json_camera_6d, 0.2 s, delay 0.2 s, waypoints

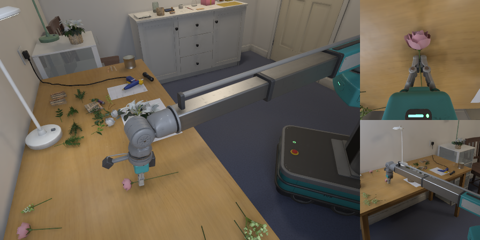R -124 193 680, -8 82 56, -33 -55 77, 1. Camera 576, -6 -79 -61
{"arm": {"position": [-0.124, 0.193, 0.680], "rotation": [-0.942, 0.120, -0.314, -0.326, -0.553, 0.767], "gripper": 0.001}}

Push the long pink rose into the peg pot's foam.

{"arm": {"position": [-0.124, 0.173, 0.664], "rotation": [-0.942, 0.120, -0.314, -0.326, -0.552, 0.767], "gripper": 0.000}}
